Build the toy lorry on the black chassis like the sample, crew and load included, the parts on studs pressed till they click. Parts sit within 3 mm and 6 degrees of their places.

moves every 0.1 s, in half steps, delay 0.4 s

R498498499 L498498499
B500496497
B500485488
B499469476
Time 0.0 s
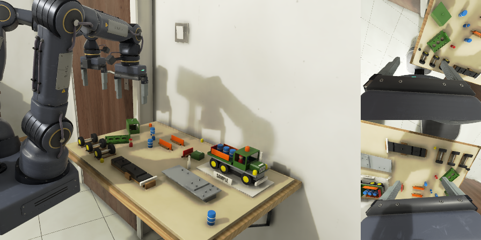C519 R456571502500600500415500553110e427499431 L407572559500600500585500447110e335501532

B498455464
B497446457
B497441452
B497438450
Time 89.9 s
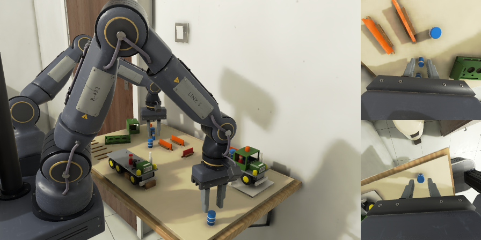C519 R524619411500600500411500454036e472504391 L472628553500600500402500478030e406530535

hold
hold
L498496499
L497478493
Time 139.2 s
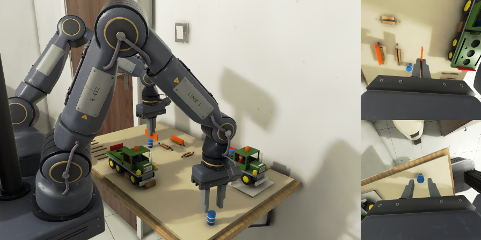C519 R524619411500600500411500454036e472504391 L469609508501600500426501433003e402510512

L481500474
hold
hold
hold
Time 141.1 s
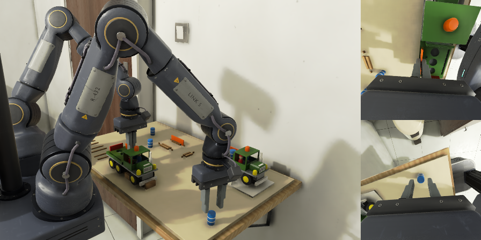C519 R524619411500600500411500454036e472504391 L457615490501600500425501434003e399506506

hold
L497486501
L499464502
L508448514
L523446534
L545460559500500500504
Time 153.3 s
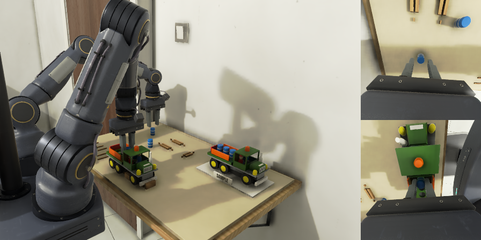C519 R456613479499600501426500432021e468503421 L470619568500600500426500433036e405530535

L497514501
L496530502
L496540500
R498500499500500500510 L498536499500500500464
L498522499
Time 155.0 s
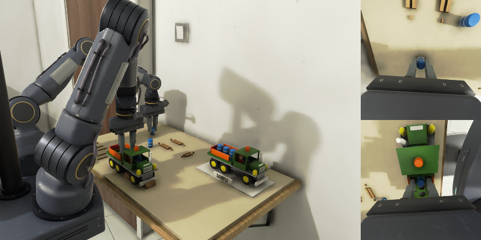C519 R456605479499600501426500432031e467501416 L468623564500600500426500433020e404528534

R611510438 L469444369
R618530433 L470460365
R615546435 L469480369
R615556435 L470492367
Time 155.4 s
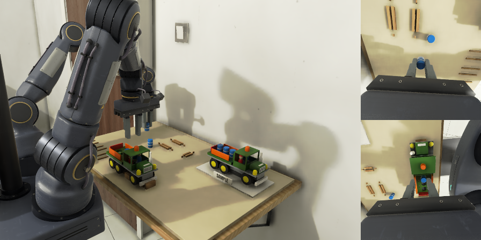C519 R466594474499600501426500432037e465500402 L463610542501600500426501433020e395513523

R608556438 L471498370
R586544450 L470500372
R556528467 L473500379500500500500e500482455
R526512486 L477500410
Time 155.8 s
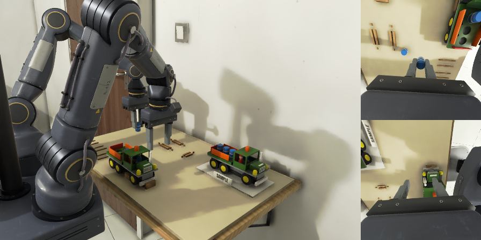C519 R490601460499600501426500432061e468501398 L458604515500600500426501433020e389505513

L484506440
L490518470
L496528491
L498522499
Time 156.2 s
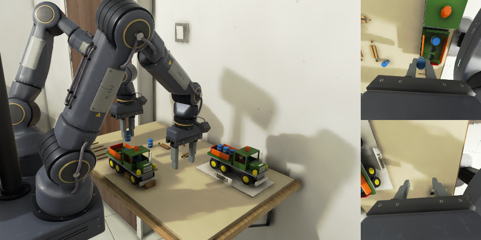C519 R506610451499600501426500432061e473504399 L452604488500600501426501433020e389501504

L499508502
hold
hold
hold
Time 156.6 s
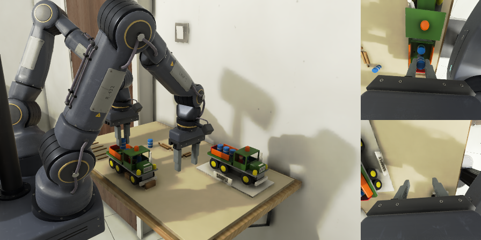C519 R507610451499600501426500432061e473504399 L451608484500600500426500432020e392502503

hold
R497498501 L497500501
R496498502
hold
L497498501
hold
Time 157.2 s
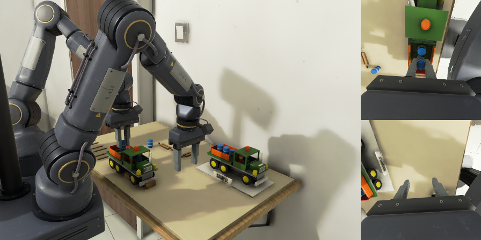C519 R507610451499600501426500432061e473504399 L451608484500600500426500433020e392502503

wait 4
L498508499
L498518499498500499500
L498522499
L498518499
L498516499
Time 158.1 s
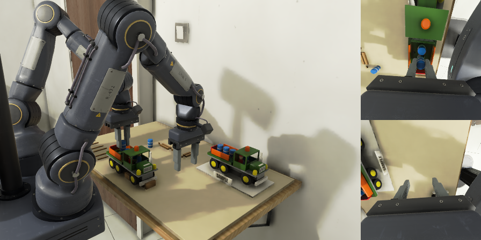C519 R506610452499600501426500432061e473504399 L451608484500600500426500433020e392502503

L497512501
L497508501
hold
hold
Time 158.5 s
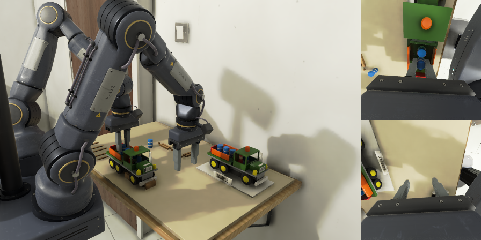C519 R506610452499600501426500432061e473504399 L451613484501600499426500433020e395503504

L500498500500500500510
hold
hold
hold
hold
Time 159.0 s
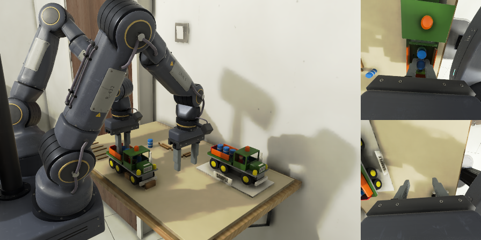C519 R506610452499600501426500432061e473504399 L451614484500600499426500433020e395503504

hold
L497496501
L497476501
L497454501
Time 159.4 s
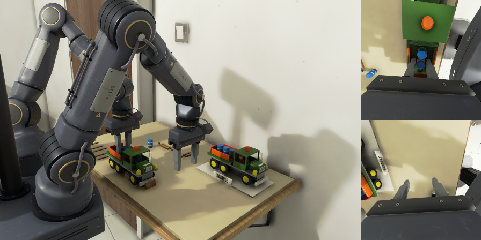C519 R506610452499600501426500432061e473504399 L451614484500600499426500433030e395503504

L501442506
L505446518500500500506
L518466550
L531486581
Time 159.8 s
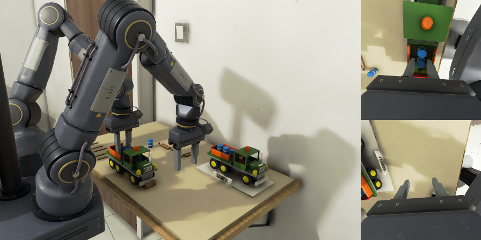C519 R506610452499600501426500432061e473504399 L451608485500600499426500432030e392502504

L540508608
R498498499 L545520619
L548536623
L548550625503500499500
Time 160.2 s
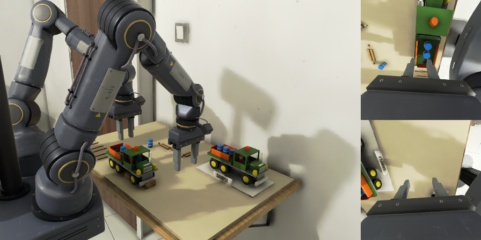C519 R506610452499600501426500432061e473504399 L455602494500600499426500432036e389502507

L544558613
L536556596
L523544564
L511528528
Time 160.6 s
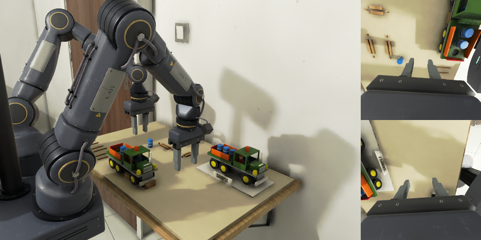C519 R506610452499600501426500432061e473504399 L465609519500600499426499432036e398510516

L503514507
hold
L498498499
hold
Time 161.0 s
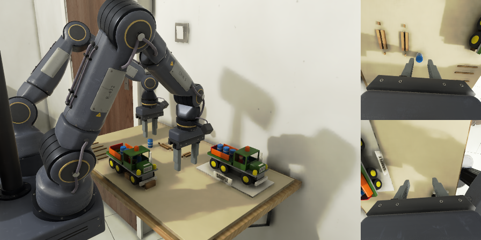C519 R506610452499600501426500432061e473503399 L470619533500600500426500432036e405518523

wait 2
L497514501
L497530501
L497540501
L497534501500500500464
L497522501
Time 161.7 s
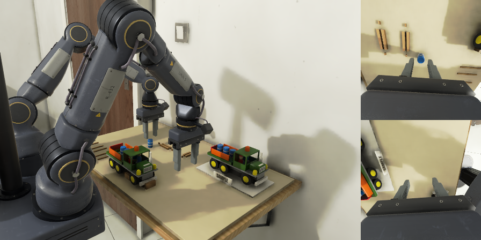C519 R506610452499600501426500432061e473503399 L470619534500600500426500433036e405518523

hold
hold
hold
hold
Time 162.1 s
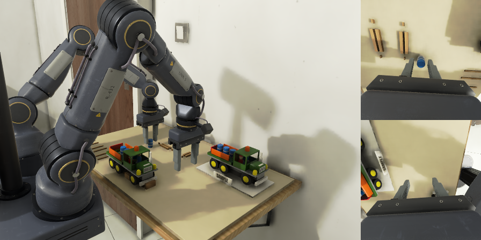C519 R506610452499600501426500432061e473504399 L470627534500600500426500433036e408521524

L497496498
L496480495
L491456487
L478420460
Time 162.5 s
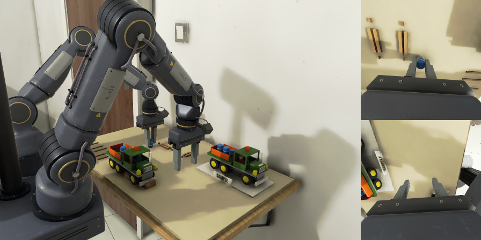C519 R506610451499600501426500432061e473503399 L470627534500600500426500433021e408521524

L460394429
L446392402
L437410387
L433448382
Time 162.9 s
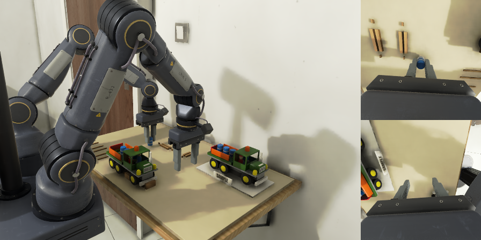C519 R506610452499600501426500432061e473503399 L468619531500600500426500432020e403516522

L433478382
L440508393
L450524411
L467536444
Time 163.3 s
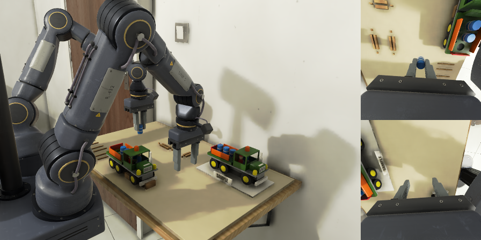C519 R506610451499600501426500432061e473504399 L457601509501600501426501433020e388503511

L484540473
L495528492
hold
L497500501
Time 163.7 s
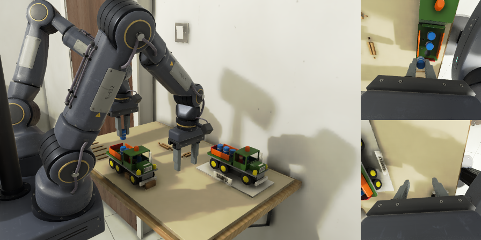C519 R506610451499600501426500432061e473504399 L447604492500600500426501433020e384501506

hold
hold
hold
hold
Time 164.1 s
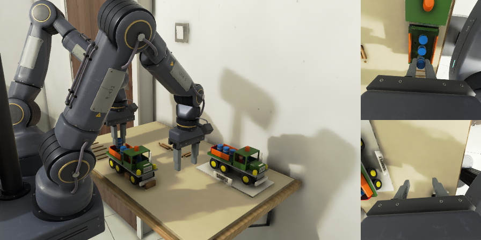C519 R506610452499600501426500432061e473504399 L446608490500600500426500433020e387501506

hold
L498508499
L498518499
L497522501
L497518501
L498514499
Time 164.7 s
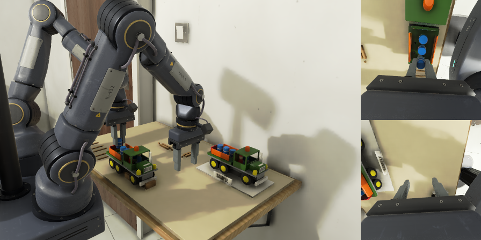C519 R506610451499600501426500432061e473504399 L446609490500600500426500433020e387501506

L498512499
hold
hold
hold
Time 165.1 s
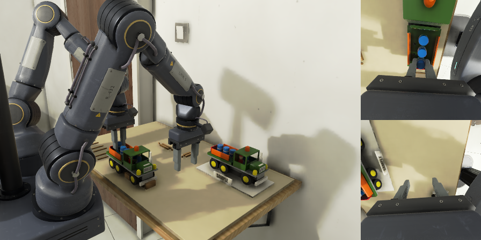C519 R506610451499600501426500432061e473504399 L446613490500600500426500433020e390502506

L498500499500500500510
hold
hold
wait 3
L497494501
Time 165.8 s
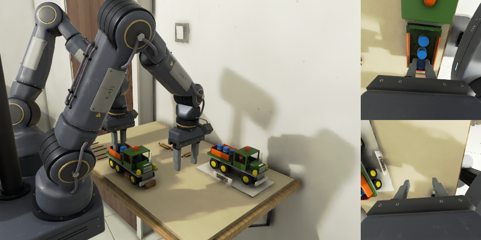C519 R506610451499600501426500432061e473504399 L446614490500600500426500433020e391503506

L497484501
L498466499
L498448499
L495434504
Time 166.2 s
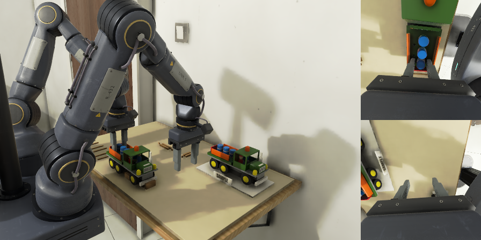C519 R506610451499600501426500432061e473504399 L446614490500600500426500433030e391502506

L488430511
L479428522500500500540
L472430529
L465434537
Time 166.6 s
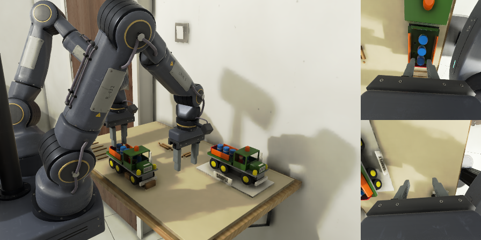C519 R506610451499600501426500432061e473504399 L446604490500600500426500433030e384500506

L465442537
L468456532
L477476521
L485492512
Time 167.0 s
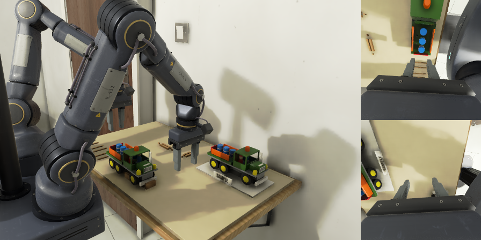C519 R506610451499600501426500432061e473504399 L442592495500600500426500433046e370498505

hold
L497500501
hold
hold
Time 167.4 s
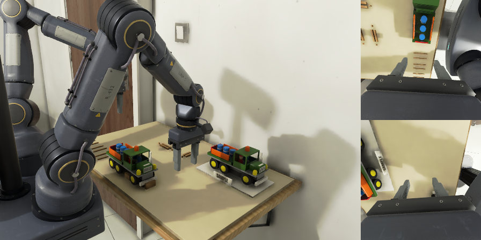C519 R506610452499600501426500432061e473504399 L436584501500600500426500433070e363498505

hold
hold
hold
hold
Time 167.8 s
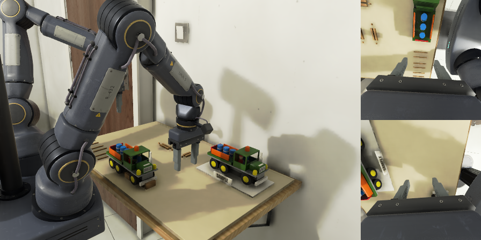C519 R506610452499600501426500432061e473504399 L436584501500600500426500433070e363498505

hold
hold
hold
hold
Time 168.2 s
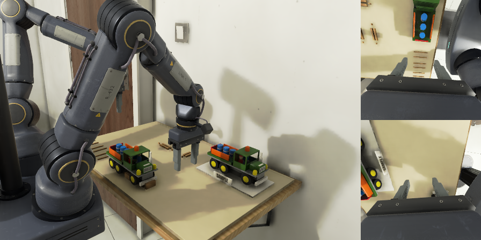C519 R506610452499600501426500432061e473504399 L436584501500600500426500433070e363498505

hold
hold
hold
hold
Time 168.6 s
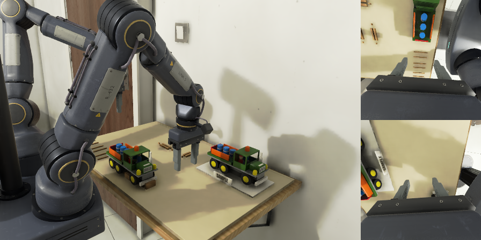C519 R506610452499600501426500432061e473504399 L436584501500600500426500433070e363498505

done
